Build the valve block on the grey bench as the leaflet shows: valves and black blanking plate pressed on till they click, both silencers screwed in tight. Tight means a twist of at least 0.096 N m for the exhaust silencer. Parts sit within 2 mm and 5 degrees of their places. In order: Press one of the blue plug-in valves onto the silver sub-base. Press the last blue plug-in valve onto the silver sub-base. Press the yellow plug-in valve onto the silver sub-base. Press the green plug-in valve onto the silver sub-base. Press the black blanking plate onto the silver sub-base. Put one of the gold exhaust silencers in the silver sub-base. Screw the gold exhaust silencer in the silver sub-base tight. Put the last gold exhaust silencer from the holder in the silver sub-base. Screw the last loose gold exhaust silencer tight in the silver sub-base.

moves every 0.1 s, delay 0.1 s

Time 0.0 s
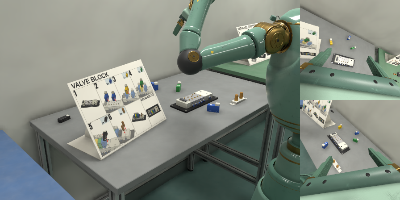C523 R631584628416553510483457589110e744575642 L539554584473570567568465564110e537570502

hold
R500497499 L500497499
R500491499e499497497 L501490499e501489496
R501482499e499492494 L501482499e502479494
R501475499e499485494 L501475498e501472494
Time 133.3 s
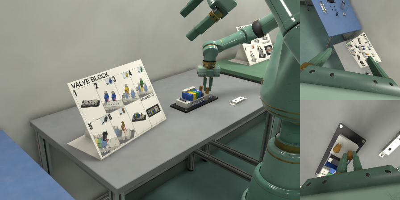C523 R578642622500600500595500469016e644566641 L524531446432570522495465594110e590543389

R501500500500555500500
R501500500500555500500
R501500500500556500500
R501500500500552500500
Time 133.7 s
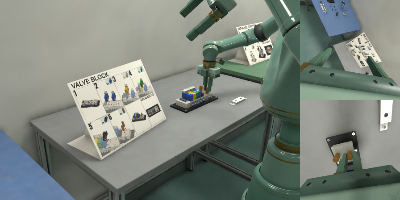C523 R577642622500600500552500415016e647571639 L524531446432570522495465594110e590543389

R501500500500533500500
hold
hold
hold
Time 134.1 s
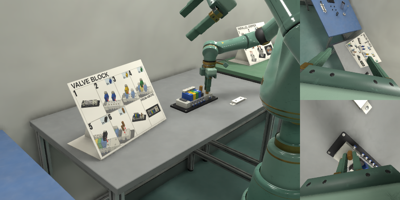C523 R577642622499600500515500401016e647573638 L524531446432570522495465594110e590543389

R501500500500477500515
R501500500500455500506
R500500500500446500500
R500499500500445500500
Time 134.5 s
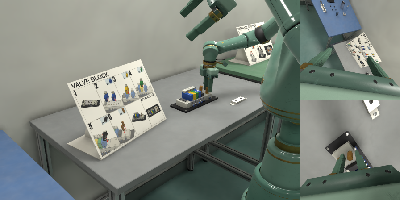C523 R578642622500600500553500415022e646570640 L524531446432570522495465594110e590543389

R500499500500444500500
R500499500500444500500
R500499500500445500500
R500499500500446500500
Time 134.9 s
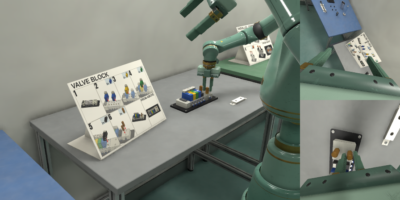C523 R578642622500600500600500490022e644565642 L524531446432570522495465594110e590543389

R500500500500444500500
R500500500500445500500
R500499500500445500500
R500499500500445500500
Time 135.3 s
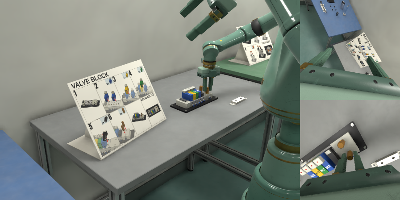C523 R578642622500600500582500557022e642561644 L524531446432570522495465594110e590543389

R500499500500445500500
R500500500500446500500
R500500500500445500500
R500500501500445500500
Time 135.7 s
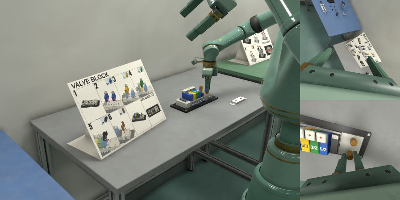C523 R578642622500600501515499599022e640558645 L524531446432570522495465594110e590543389

R500499500500445500500
R500499500500445500500
R500499499500445500500
R500500500500445500500
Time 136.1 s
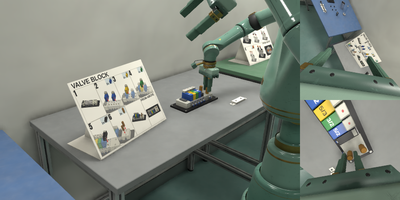C523 R578642622499600501439499579022e638554646 L524531446432570522495465594110e590543389

R500500500500445499500
R500499500500445499500
R500499500500445500500
R501500500500445500500e493489501
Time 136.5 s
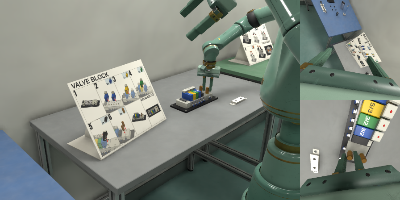C523 R577642622499600500400499501022e636551646 L524531446432570522495465594110e590543389

R501500500500445500500
R500499500500452500478
R500500500500489499500
R500499500500530499500
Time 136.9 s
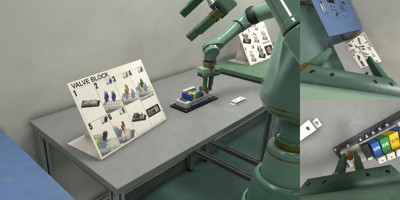C523 R578642622499600500417499444017e634548646 L524531446432570522495465594110e590543389

R500499500500552500500
R500499500500556500500
R500499500500556500500
R500499500500556501500
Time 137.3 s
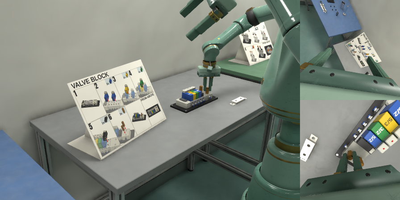C523 R578642622500600500401500513016e636551646 L524531446432570522495465594110e590543389

R500499500500555501500
R500499500500555501500
R500499500500555501500
R500500500500556501500
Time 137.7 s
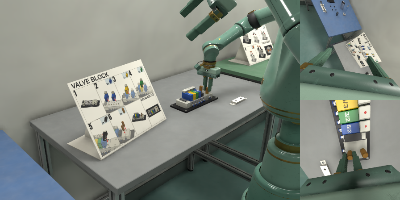C523 R578642622500600500441500580016e638555645 L524531446432570522495465594110e590543389

R500500500500555501500
R500500500500555501500
R500500500500555501500
R500500500500555500500
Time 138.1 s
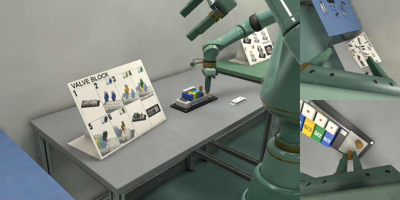C523 R578642622500600500527500596016e640558644 L524531446432570522495465594110e590543389

R500500500500555500500
R500500500501555500500
R500500500501556500500
R500500500500555500500
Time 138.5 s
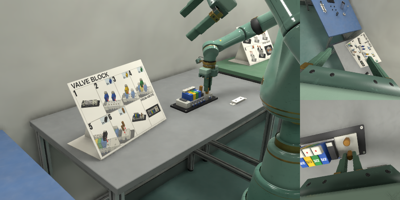C523 R578642622500600500583500556016e642562643 L524531446432570522495465594110e590543389

R500500500500555500500
R500500500501555500500
R501500500500556500500
R501500500500555500500
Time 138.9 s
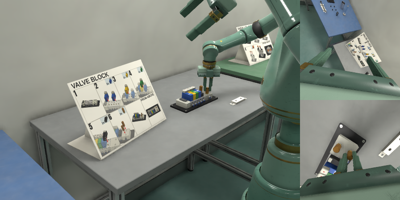C523 R577642622500600500595500469016e645567641 L524531446432570522495465594110e590543389

R501500500500555500500
R501500500500555500500
R501500500500556500500e503509495
R501500500500552500500
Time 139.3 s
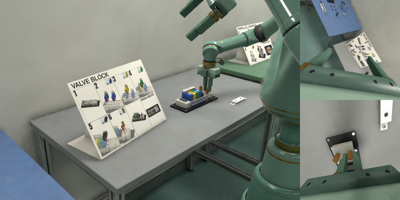C523 R577642622500600500543500410016e647571639 L524531446432570522495465594110e590543389

R501500500500533500500
R501500500500512500500
hold
hold
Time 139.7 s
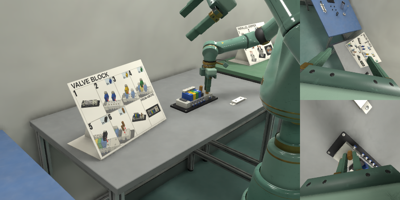C523 R577642622500600500515500401016e647573638 L524531446432570522495465594110e590543389

R501500500500477500515
R501500500500455500506
R501500500500445500500
R500499500500445500500
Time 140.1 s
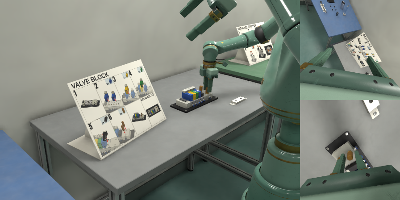C523 R578643622500600500553500415022e646570640 L524531446432570522495465594110e590543389

R500499500500444500500
R500499500500444500500
R500499500500444500500
R500500500500445500500
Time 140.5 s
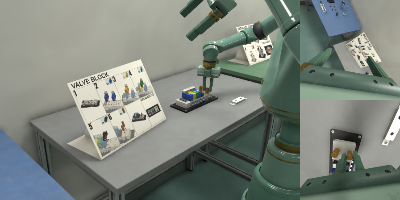C523 R578642622500600500598500481022e644565642 L524531446432570522495465594110e590543389

R500500500500445500500
R500499500500446500500
R500499500500445500500
R500499500500445500500
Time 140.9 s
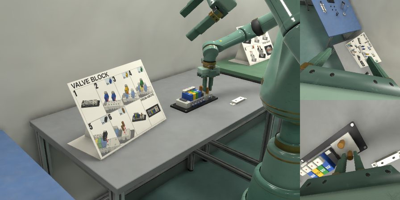C523 R578642622500600500576500565022e642561644 L524531446432570522495465594110e590543389

R500500500500444500500
R500500501500445500500
R501500500500445500500
R500499500500445500500
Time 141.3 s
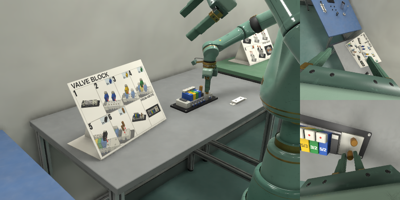C523 R577642622500600501515499599022e640557645 L524531446432570522495465594110e590543389

R500499500500445500500
R500499500500445500500
R500499500500445500500
R500500500500446500500
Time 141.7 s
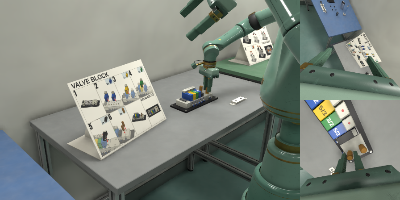C523 R578642622499600501438499579022e638554646 L524531446432570522495465594110e590543389

R500500500500446499500
R500500500500445499500
R500499500500444500500
R500499500500445500500
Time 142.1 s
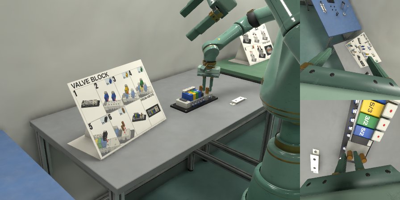C523 R577642622499600500400499500022e636551646 L524531446432570522495465594110e590543389

R501499500500445500500
R500500500500452500478
R500500500500490499500
R500500500500530500500e500502499
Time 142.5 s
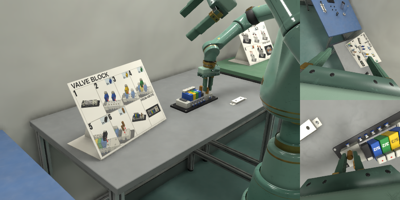C523 R578642622499600500417499444016e634549646 L524531446432570522495465594110e590543389

R500500500500551500500
R500500500500556500500
R500500500500556500500
R500500500500556500500
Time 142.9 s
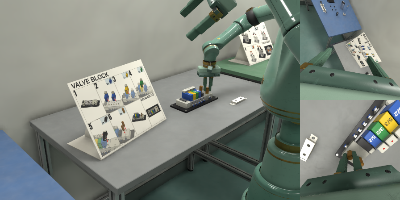C523 R578642622500600500402500522016e636551646 L524531446432570522495465594110e590543390

R500500500500556501500
R500500500500555501500
R500500500500555501500
R500500500500555501500
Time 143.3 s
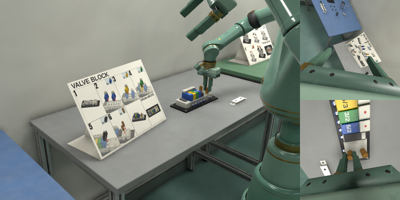C523 R578642622500600500440500580016e638555645 L524531446432570522495465594110e590543389

R500500500500555501500
R500500500500555501500
R500500500500555501500
R500500500500556501500
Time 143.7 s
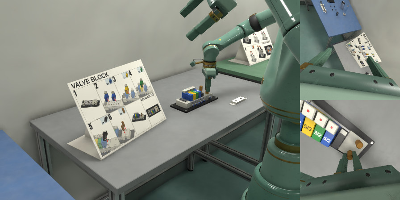C523 R578642622500600500516500599016e640558644 L524531446432570522495465594110e590543389

R500500500500556500500
R500500500500555500500
R500500501501555500500
R500500501500555500500
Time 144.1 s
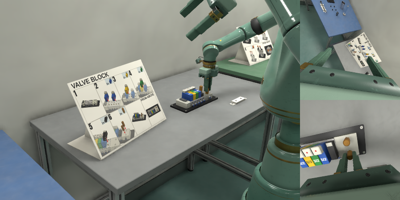C523 R578642622500600500588500547016e642562643 L524531446432570522495465594110e590543389

R500500501500555500500
R500500501501556500500
R500500501501555500500e503507497
R501500501500555500500
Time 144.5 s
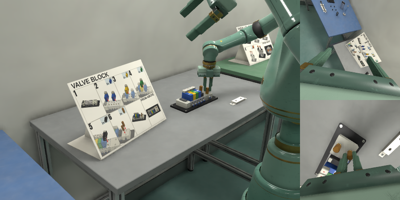C523 R577642622500600500598500479016e644566641 L524531446432570522495465594110e590543389

R501500501500556500500
R501500500501556500500
R501500500500555500500
R501500500500551500500
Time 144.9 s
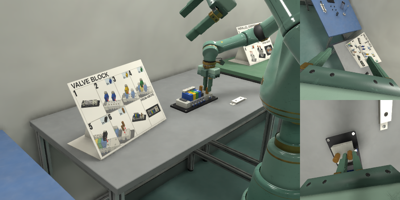C523 R577642622500600500552500414016e646571639 L524531446432570522495465594110e590543389

R501500500500532500500
R501500500500513500500
hold
hold
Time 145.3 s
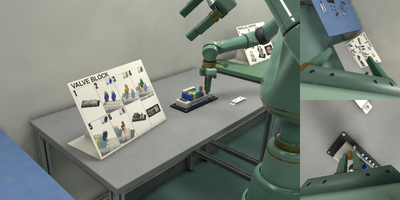C523 R577642622500600500515500401016e647573638 L524531446432570522495465594110e590543389

R501500500500477500514
R501500500500454500506
R501500500500445500500
R500500500500445500500
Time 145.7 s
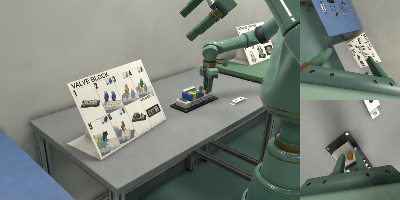C523 R578643622500600500553500415022e646569640 L524531446432570522495465594110e590543390

R500500500500444500500
R500499500500445500500
R500499500500445500500
R500499500500444500500
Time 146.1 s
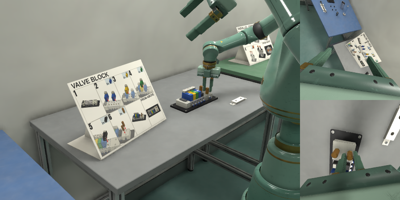C523 R578643622500600500598500480022e644565642 L524531446432570522495465594110e590543389

R500500500500444500500
R500500500500445500500
R500499500500446500500
R500499500500445500500
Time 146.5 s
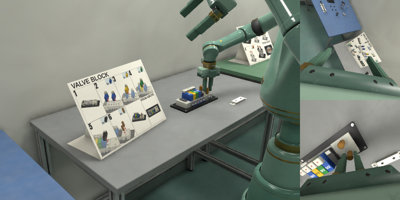C523 R577643622500600500576500565022e642561643 L524531446432570522495465594110e590543389

R501499500500444500500
R500500500500445500500
R500500500500445500500
R500499500500445500500
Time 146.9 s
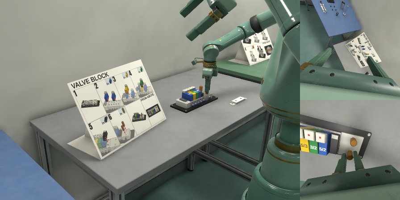C523 R577643622500600500515500599022e640557645 L524531446432570522495465594110e590543389

R500499500500445500500
R500499500500445500500
R500500500500445500500
R500500500500444500500
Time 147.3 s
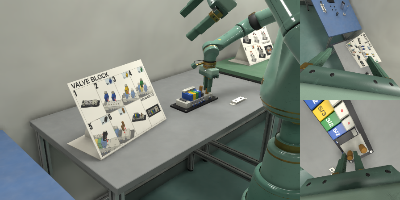C523 R578642622499600500439499579022e638554646 L524531446432570522495465594110e590543389

R500500500500445500500
R500499500500445500500
R500499499500445499500
R500499499500445499500
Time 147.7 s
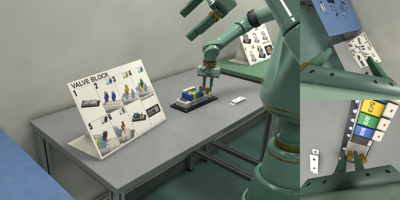C523 R578643622499600500401499511022e636551646 L524531446432570522495465594110e590543389

R500500500500444500500e492489501
R501500501500452500478
R501499500500490500500
R500499500500529500500
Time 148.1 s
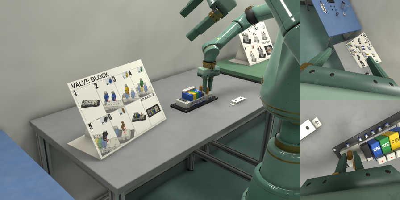C523 R578643622499600500415500448016e633548646 L524531446432570522495465594110e590543389

R500499500500550500500
R500499500500554500500
R500499500500554500500
R500499500500554500500
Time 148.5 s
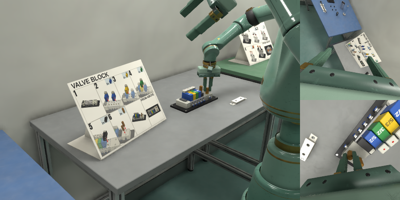C523 R578643622500600500402500520016e635551646 L524531446432570522495465594110e590543389

R500499500500553501500
R500499500500553501500
R500499500500554500500
R500499500500554501500
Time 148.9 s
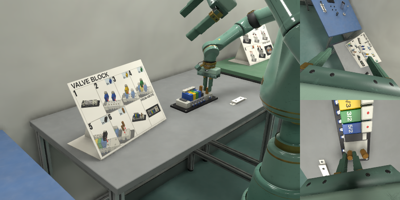C523 R578643622500600500444500583016e638554645 L524531446432570522495465594110e590543389

R500499500500553501500
R500499500500553500500
R499499500500553500500
R500499500500554501500
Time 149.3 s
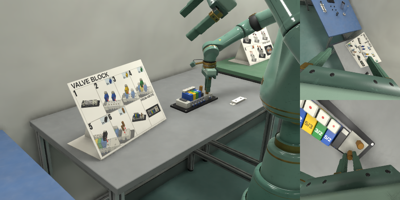C523 R578643622500600500510500600016e640558645 L524531446432570522495465594110e590543389

R500499500500554501500
R500499500500554500500
R500499501500554500500
R500499501500554500500
